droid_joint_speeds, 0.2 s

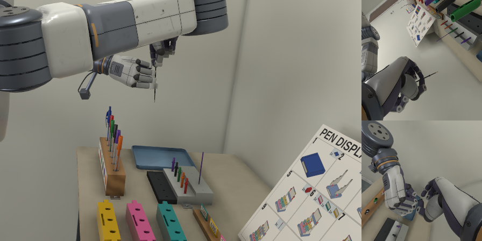R joints 106 10 -98 66 104 -53 -1, 652 84 1076, 7 0 -100, 56 83 4, 3, tips 18 34 106, 18 60 108, 6 44 74, -10 40 66, -21 39 60. L joints 81 50 -92 97 -9 13 5, 660 78 1030, 90 -40 -16, 41 91 2, 0, tips 18 -39 106, 19 -52 108, 6 -44 71, -10 -41 63, -21 -40 57. Torso joints 660. Camera -258 -826 1245, 73 64 -23, 68 -73 13

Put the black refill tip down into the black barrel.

[0.00, 0.00, 0.00, 0.00, 0.00, 0.00, 0.00, 1.00, 0.000, 0.018, 0.000, 0.005, -0.022, 0.000, 0.000, 0.000, 0.000, 0.000, 0.000, 0.000, 0.000, 0.000, 0.000, 0.00, 0.00, 0.00, 0.00, 0.00, 0.00, 0.00, 1.00, 0.000, 0.000, 0.000, 0.000, 0.000, 0.000, 0.000, 0.000, 0.000, 0.000, 0.000, 0.000, 0.000, 0.000, 0.000, 0.000]
